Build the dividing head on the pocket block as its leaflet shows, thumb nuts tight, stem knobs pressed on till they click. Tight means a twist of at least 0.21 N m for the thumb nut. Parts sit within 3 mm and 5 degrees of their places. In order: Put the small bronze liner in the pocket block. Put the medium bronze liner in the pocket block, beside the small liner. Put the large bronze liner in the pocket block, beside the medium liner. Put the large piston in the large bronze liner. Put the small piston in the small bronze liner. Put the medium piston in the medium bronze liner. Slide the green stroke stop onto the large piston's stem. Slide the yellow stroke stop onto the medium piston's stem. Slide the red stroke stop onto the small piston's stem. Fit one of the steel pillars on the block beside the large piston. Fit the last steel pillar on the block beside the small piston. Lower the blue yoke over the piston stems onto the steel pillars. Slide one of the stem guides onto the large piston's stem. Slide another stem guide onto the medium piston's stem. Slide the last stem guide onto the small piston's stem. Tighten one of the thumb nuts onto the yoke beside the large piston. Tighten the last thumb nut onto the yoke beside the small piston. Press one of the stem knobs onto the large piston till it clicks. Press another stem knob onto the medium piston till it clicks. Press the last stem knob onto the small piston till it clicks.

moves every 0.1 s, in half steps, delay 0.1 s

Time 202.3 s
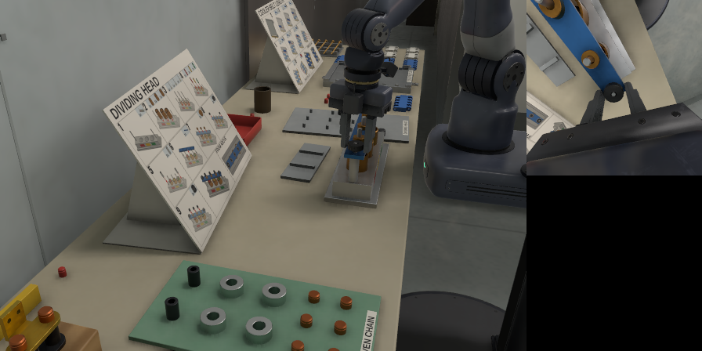C527 R541608494499600500589501455038e599496527

R501498503500392500500
R501500503500392500500
R502500501500390500500
R502498501500392500500
R502498501500392500500
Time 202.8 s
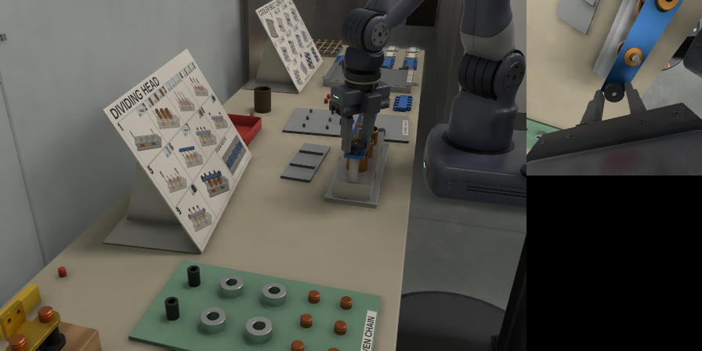C527 R541608494499600500584501554038e599496527

R501500503500392500500
R501500503500390500500
R502498501500392500500
R502498501500390500500
R502500501500392500500
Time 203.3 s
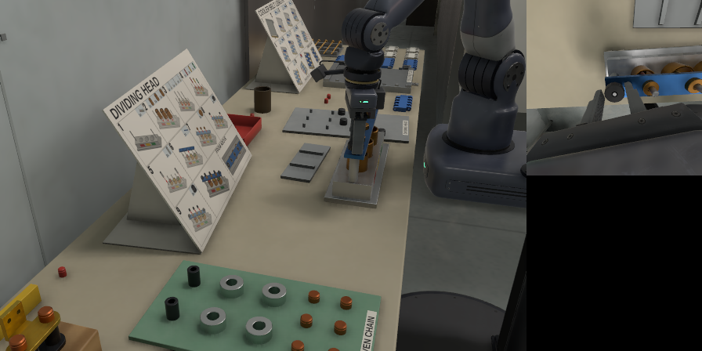C527 R541608494499600499496501600038e600496528

R501500503500392500500
R501498503502394501500
R501498503502392501500
R502500501500392500500
R502500501501394498500
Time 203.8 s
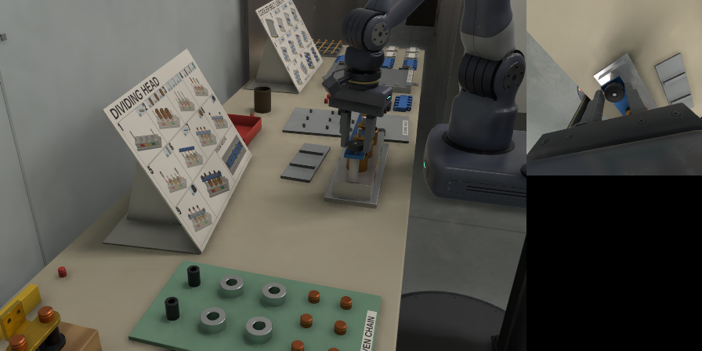C527 R541608494499600500412499547038e600496528

R502498501500394500500
R502498501500390500500
R501500503500392500500
R501500503500392500500
R501498503500390500500
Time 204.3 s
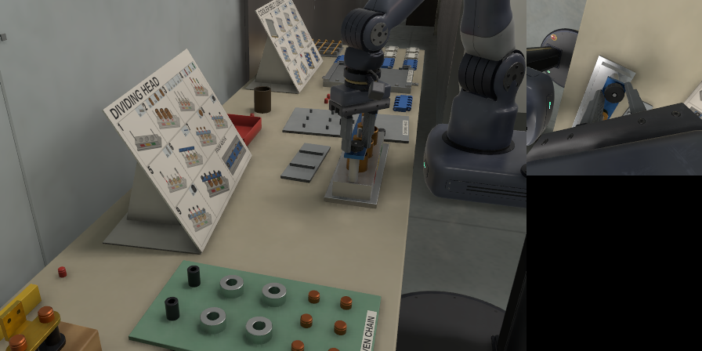C527 R541608494499600500415499448038e599496527

R502498501500392500500
R502500501500392500500
R502500501500392500500
R501498503500392500500
R501498503500414500500
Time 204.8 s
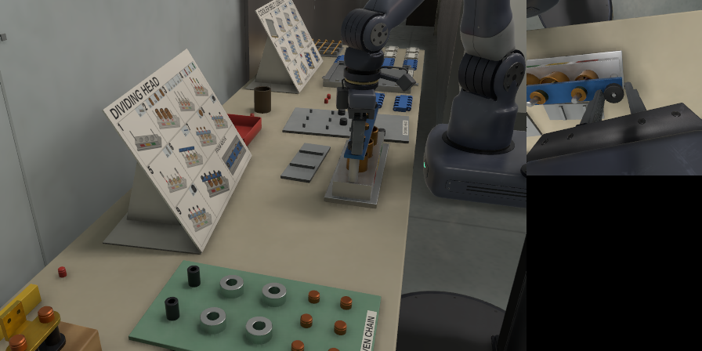C527 R541608494499600500501500400038e599496527

R502498501499462502500
R502500501499490502500
hold
R501500503500502500484
hold
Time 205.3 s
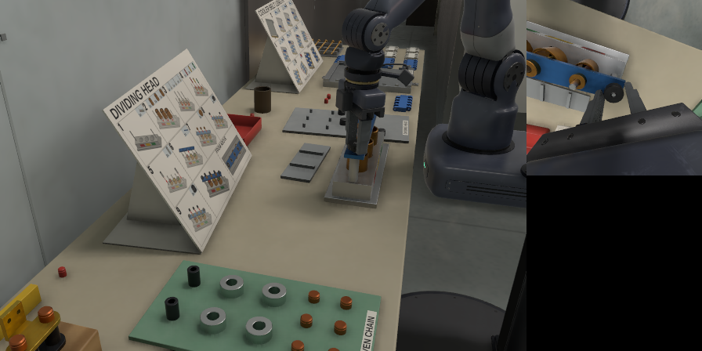C527 R541608494499600500529500404038e600496527

R502498501500500500500
R502498501
hold
hold
hold
hold
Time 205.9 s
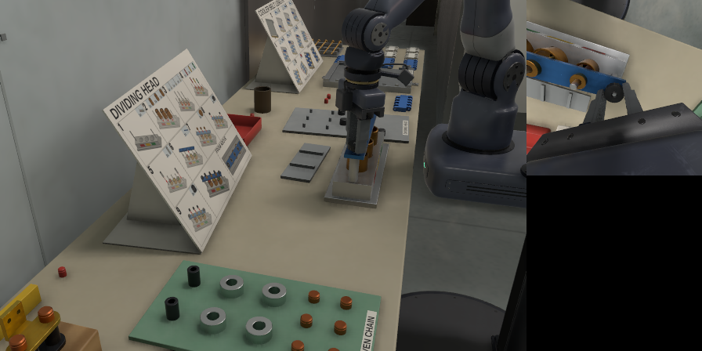C527 R541608495499600500529500404031e600496527

R502500501498526499500
R502500501498570499500
R502498501500598500500
R502498501500606500500
R502498501499610502500
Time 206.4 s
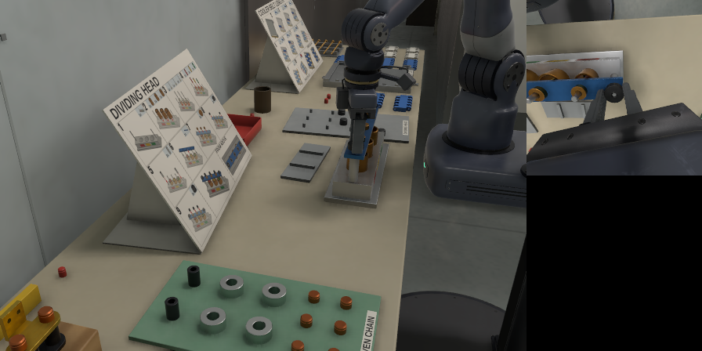C527 R541608494499600500485500401031e599496527

R502498501499612502500
R502498501498610499500
R502498501498606499500
R502498501499608502500
R502498501499610502500
